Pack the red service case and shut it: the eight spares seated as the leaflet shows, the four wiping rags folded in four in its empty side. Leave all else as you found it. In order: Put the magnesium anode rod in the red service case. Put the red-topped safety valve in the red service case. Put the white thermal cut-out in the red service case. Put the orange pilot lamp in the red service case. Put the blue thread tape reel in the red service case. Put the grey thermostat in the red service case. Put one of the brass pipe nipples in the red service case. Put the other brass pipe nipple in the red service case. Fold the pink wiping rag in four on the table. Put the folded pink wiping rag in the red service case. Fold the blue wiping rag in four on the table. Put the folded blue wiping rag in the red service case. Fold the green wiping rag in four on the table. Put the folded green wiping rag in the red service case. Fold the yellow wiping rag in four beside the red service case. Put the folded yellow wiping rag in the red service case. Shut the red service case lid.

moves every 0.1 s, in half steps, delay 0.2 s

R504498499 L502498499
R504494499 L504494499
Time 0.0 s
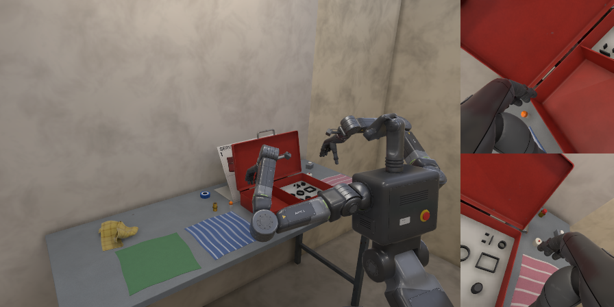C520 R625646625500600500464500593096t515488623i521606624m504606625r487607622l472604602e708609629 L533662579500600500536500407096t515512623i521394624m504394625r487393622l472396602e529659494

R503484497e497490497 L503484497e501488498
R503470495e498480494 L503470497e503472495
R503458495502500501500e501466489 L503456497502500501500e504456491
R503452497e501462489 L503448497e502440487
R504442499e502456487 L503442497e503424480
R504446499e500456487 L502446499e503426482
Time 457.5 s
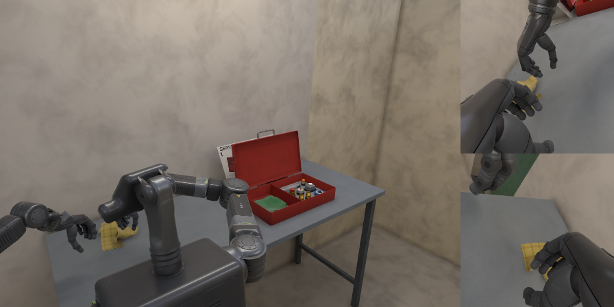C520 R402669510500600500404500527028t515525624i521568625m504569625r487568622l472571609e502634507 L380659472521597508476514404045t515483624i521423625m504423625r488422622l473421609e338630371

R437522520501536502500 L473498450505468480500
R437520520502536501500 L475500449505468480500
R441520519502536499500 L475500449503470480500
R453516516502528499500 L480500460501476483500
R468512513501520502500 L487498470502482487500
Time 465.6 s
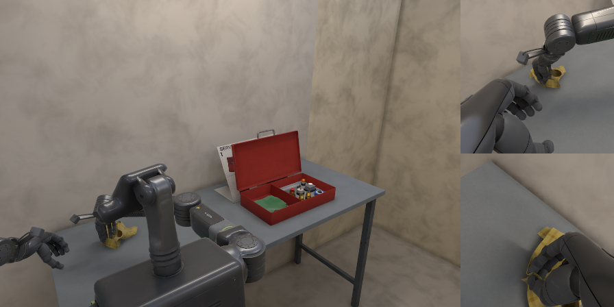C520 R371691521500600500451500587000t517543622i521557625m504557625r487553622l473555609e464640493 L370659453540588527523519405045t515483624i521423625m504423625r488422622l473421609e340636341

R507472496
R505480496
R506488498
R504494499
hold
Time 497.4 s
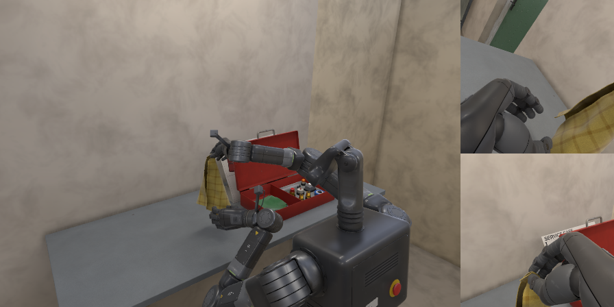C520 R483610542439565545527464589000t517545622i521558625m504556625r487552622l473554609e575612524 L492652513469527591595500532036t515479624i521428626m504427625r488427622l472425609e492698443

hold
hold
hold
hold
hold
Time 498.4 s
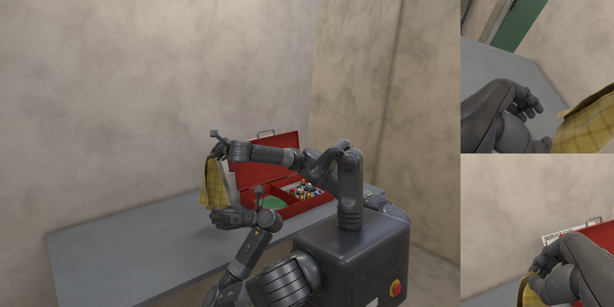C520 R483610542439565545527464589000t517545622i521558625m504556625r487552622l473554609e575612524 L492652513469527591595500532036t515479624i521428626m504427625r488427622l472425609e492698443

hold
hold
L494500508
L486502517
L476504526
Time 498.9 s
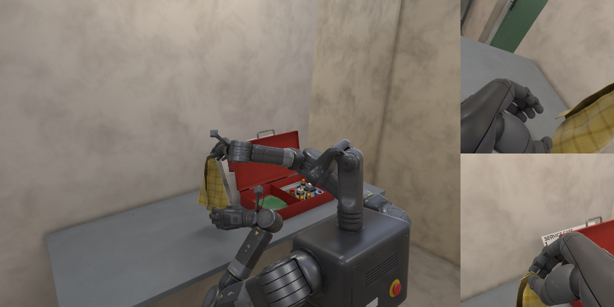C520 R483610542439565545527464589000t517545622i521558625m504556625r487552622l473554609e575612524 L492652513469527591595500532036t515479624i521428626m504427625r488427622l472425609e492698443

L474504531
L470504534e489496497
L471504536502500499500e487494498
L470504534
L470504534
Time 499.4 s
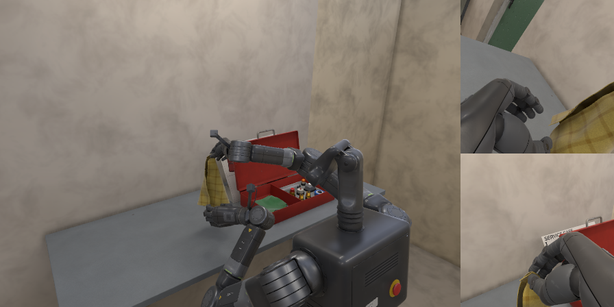C520 R483610542439565545527464589000t517545622i521558625m504556625r487552622l473554609e575612524 L485654520469527591595500532036t515479624i521428626m504427625r488427622l472425609e491698443

L470504534
L471502536
L471502536e491488505
L472502533e489488505
L476500526
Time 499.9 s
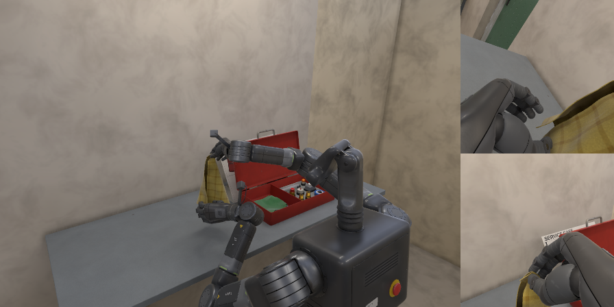C520 R483610542439565545527464589000t517545622i521558625m504556625r487552622l473554609e575612524 L478655528469527591595500532036t515479624i521428626m504427625r488427622l472425609e489696443

L484500517
L494498508
hold
L502496499
hold
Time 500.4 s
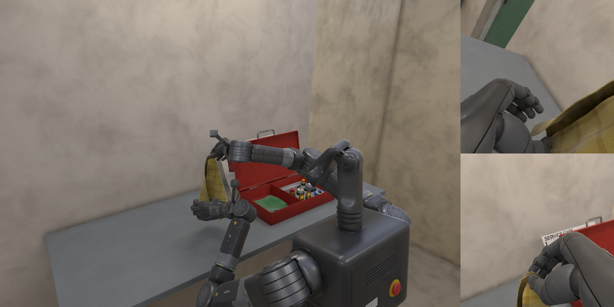C520 R483610542439565545527464589000t517545622i521558625m504556625r487552622l473554609e575612524 L472656534469527591595500532036t515479624i521428626m504427625r488427622l472425609e487694444

hold
hold
hold
hold
hold
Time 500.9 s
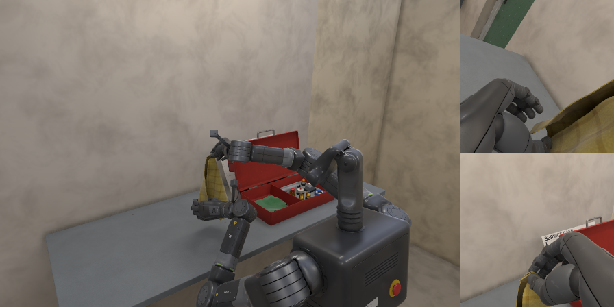C520 R483610542439565545527464589000t517545622i521558625m504556625r487552622l473554609e575612524 L472656535469527591595499532036t515479624i521428626m504427625r488427622l472425609e487694444

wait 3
Lt500498500i500504499m500503500r500504500l500503500
Lt500496500i500506499m500505500r500506500l500505500
Li500505500l500505500
Lt500497500i500503500m500505500r500506500l500505500
Lt500497500i500503500m500505500r500506500l500505500
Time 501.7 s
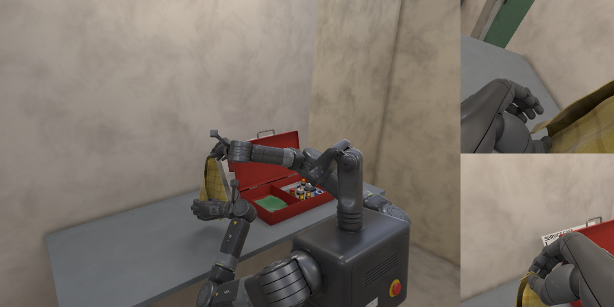C520 R483610542439565545527464589000t517545622i521558625m504556625r487552622l473554609e575612524 L472656535469527591595499532032t515477624i521431625m504430625r488431622l472428609e487694444

Li500504500m500505500r500506500l500505500
Lt500497500i500504500m500505500r500506500l500505500
Lt500497500i500504500m500505500r500506500l500505500
Lt500497500i500504500m500505500r500506500l500505500
Lt500496500i500504500m500505500r500506500l500505500
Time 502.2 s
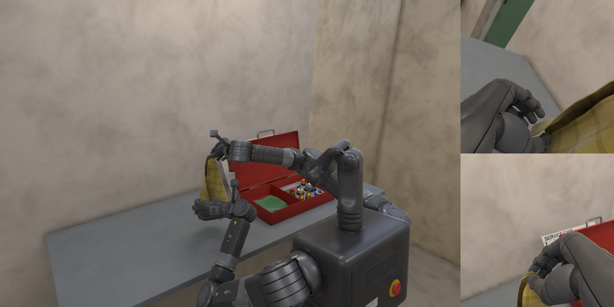C520 R483610542439565545527464589000t517545622i521558625m504556625r487552622l473554609e575612524 L472656535469527591595499532021t515473624i521437625m504437625r488440622l472436609e487694444

Lt500496500i500504500m500505500r500506500l500506500
Lt500496500i500504500m500505500r500506500l501506500
Lt500496500i500504500m500505500r500506499l501506500
Lt499496500i500505500m500505500l500506500
Lt499496500i500505500m500505500l500505500
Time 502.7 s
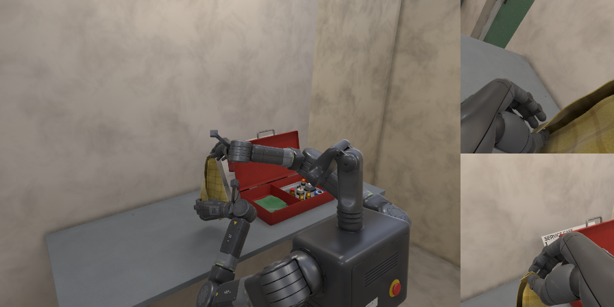C520 R483610542439565545527464589000t517545622i521558625m504556625r487552622l473554609e575612524 L472656535469527591595499532008t516467624i521443625m504445625r488449622l472444609e487694444

Lt500496500i500505500m500505500
Lt500496500i500505499
Lt500495501i500505499
Lt500494500
Lt500492499
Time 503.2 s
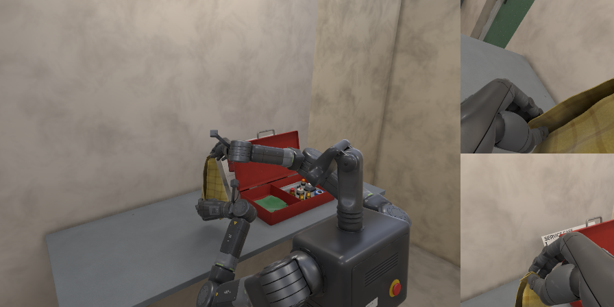C520 R483610542439565545527464589000t517545622i521558625m504556625r487552622l473554609e575612524 L472656535469527591595499532000t515463625i521449626m504452626r488453621l472451609e487694444

Li499503499
Lt501486495i499507497m501505497
Lt502479491i498512495m501507496
Lt502474489i498515494m501508496
hold
hold
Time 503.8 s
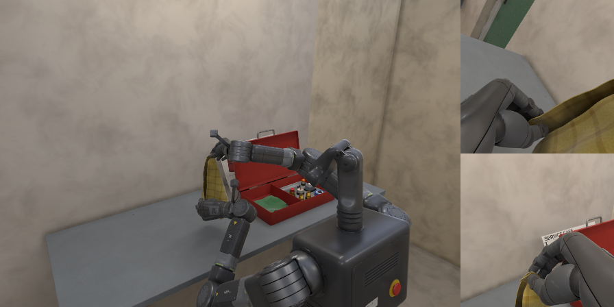C520 R483610542439565545527464589000t517545622i521558625m504556625r487552622l473554609e575612524 L472656535469527591595500532000t515461625i522449626m504452626r488453621l472451609e487694444

hold
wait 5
R508498500499496498500 L501494498498506501500
R512498499499490498500 L500492494494512502500
R516500499499484496500 L501488489490520501500
R518500499498478494500 L500486487489524499500
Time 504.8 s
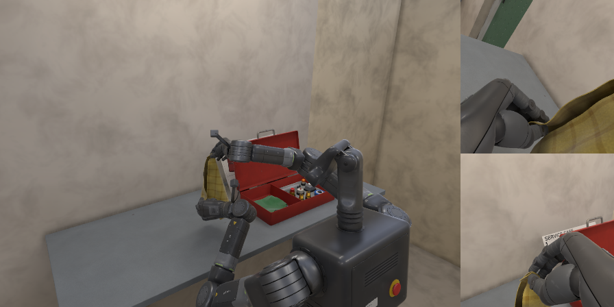C520 R483610542439566544525464590000t517545622i521558625m504556625r487552622l473554609e576612525 L472656534471527592595500530000t516460625i524450626m504453626r488453621l472451609e487694444

R521500500496478495500 L500484485489524499500
R521500502496478495500 L498484486488524501500e466486477
R520500503496478495500 L500484485488526501500e464482477
R519500501498476494500 L498484486488526501500
R518500499498476494500 L500482485487526500500
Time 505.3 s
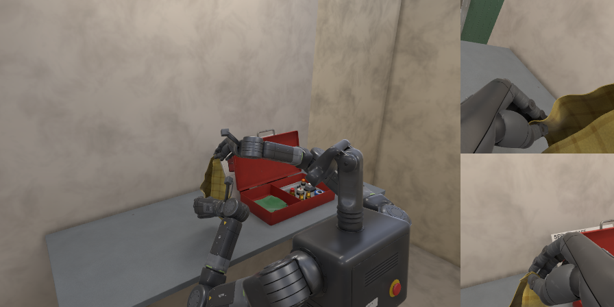C520 R487610542435569531507465593000t517545622i521558625m504556625r487552622l473554609e584614531 L472653531489536593599502511000t516459625i524450626m504453626r488453621l472451609e481693439

R521500500498478494500 L499482488487526500500
R521498500496478495500 L500484487487526500500
R519500501496478495500e534508517 L499486488488526501500
R519500501496478495500e534506515 L500484487490526501500
R521500500498478494500e531508514 L499484488490526501500
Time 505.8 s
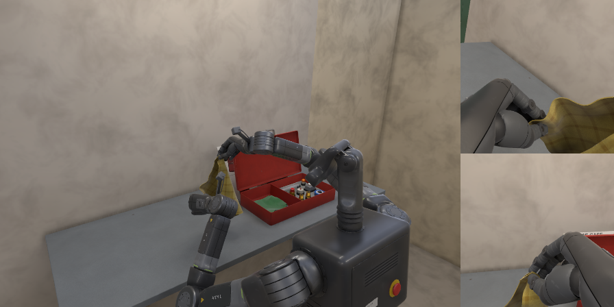C520 R491611542434573518489466594000t517545622i521558625m504556625r487552622l473554609e593617536 L472651529508545589600502491000t516459625i524450626m504453626r488453621l472451609e474688434

R522500498498478494500e536510515 L502484485488524501500
R526502497498478494500e533510513 L504482484486524502500
R529504494497480490500 L510482483485522504500
R535504490497482488500m500495498 L513480480486522508500
R537504485498482486500 L518480476486522510500
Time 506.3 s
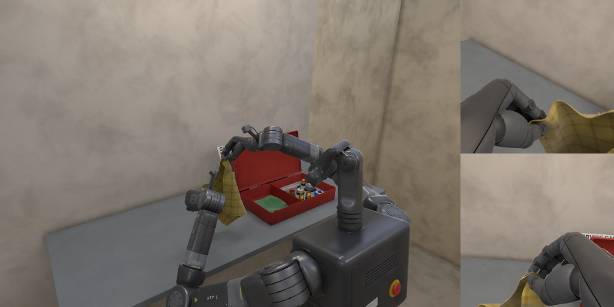C520 R496612541435576505470469590000t517544622i521558625m504556625r487552622l473554609e601619540 L473648525525554580595501469000t516459625i524450626m504453626r488453621l472451609e468683431

R541506484497482484500 L518480476484522511500
R541506482497484484500i500488496m501496498 L519478478484522511500
R541506484497484484500 L519480478484522511500
R541506484497484484500 L520480475484522511500
R543506483497482484500 L520480475484522509500
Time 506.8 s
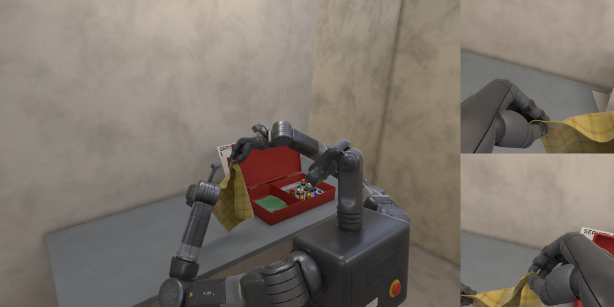C520 R506614537446584493452477585000t517544622i521558625m504555625r487552622l473554609e608620542 L477643519535567565587503450000t516459625i524450626m504453626r488453621l472451609e463676431

R542506481497482484500t500514494 L519480478486522508500
R541508482499484484500 L519480478486522510500e488464501
R540510480499484484500 L519480478486522510500e481456493
R541510478500486485500 L520478475484522511500e478446488
R543512475500490487500l500499500 L521480473484522511500e477446486
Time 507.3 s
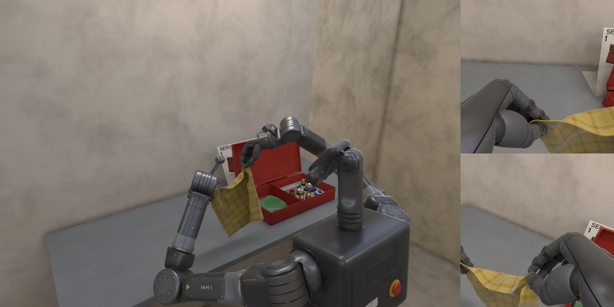C520 R516617533460590485438485577000t518544622i522558625m504555625r487552622l473554609e614620543 L482639513540578549575503434000t515459625i524450626m504453626r488453621l472451609e460668432

R544514471501496489500 L525480472484520511500e478444483
R544518466503500489500 L532482466487518514500e482444482
R544516464503500489500 L538480460489516518500e485442484
R543518462503500489500 L545480454489516520500e486436481
R544518464503500489500 L547480453489516520500e487430477
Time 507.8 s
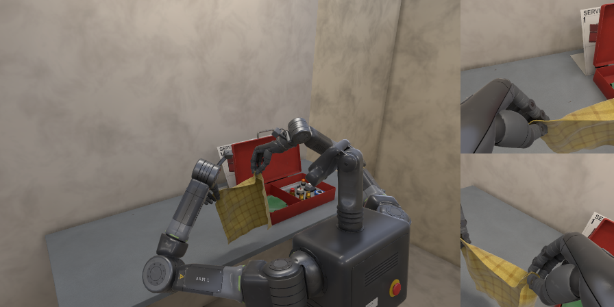C520 R527621526470594484433491573000t518544622i522558625m504555625r487552622l473553609e619620543 L488635505538587532563501422000t515458625i524450626m504453626r488453621l472451609e455654428

R543518462504500491500 L549480453489516520500e489426476
R544518464505500490500 L548480451489516520500e493426477
R546520464503500489500 L549482448487518520500e498424478
R544516464503500489500 L548480451489516520500e503424480
R535514471502500491500 L539486462490512515500e502444487
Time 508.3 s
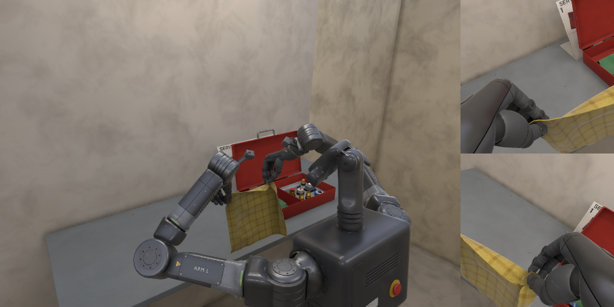C520 R537626517478597487432494573000t518544622i522558625m504555625r487552622l473553609e623619543 L499632493525595519551504414000t515458625i524450626m504453626r488453621l472451609e452637422

R525510478502500493500 L527488471493510510500e504460491
L514492485
R505500494
hold
hold
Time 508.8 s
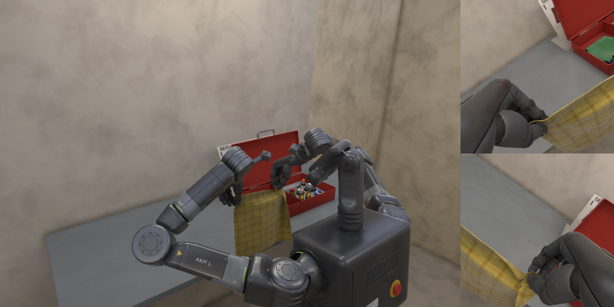C520 R544629512484598489432497573000t518544622i522558625m504555624r487552622l473553609e625617543 L505629485517598511544503410000t515458625i524450626m504452626r488453621l472451609e453624419

hold
hold
hold
hold
hold
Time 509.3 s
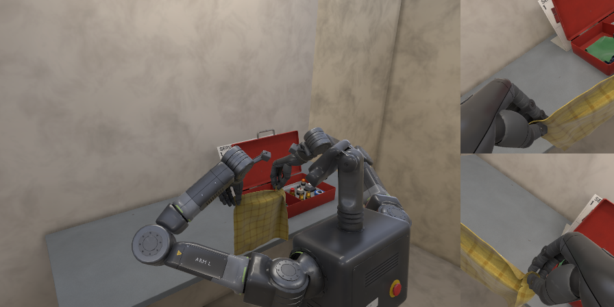C520 R544629512484598489432497573000t518544622i522558625m504555624r487552622l473553609e625617543 L505629485517598511543503410000t515458625i524450626m504452626r488453621l472451609e453624419

hold
hold
hold
hold
hold
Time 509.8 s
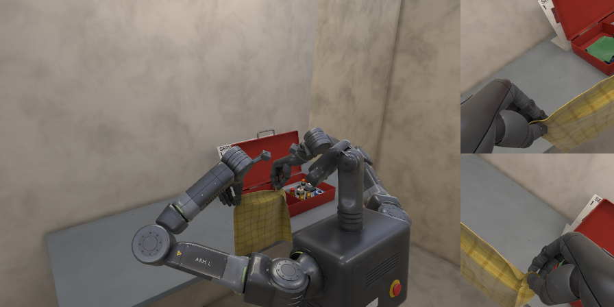C520 R544629512484598489432497573000t518544622i522558625m504555624r487552622l473553609e625617543 L505629485517598511543503410000t515458625i524450626m504452626r488453621l472451609e453624419

hold
hold
hold
hold
hold
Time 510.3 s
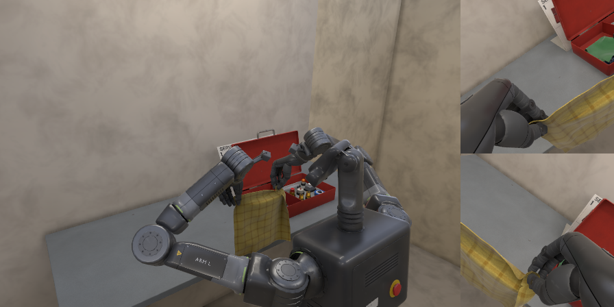C520 R544629512484598489432497573000t518544622i522558625m504555624r487552622l473553609e625617543 L505629485517598511543503410000t515458625i524450626m504452626r488453621l472451609e453624419

hold
hold
hold
hold
hold
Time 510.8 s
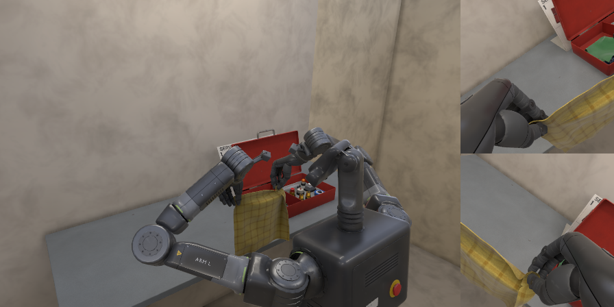C520 R544629512484598489432497573000t518544622i522558625m504555624r487552622l473553609e625617543 L505629485517598511543503410000t515458625i524450626m504452626r488453621l472451609e453624419

hold
hold
hold
hold
hold
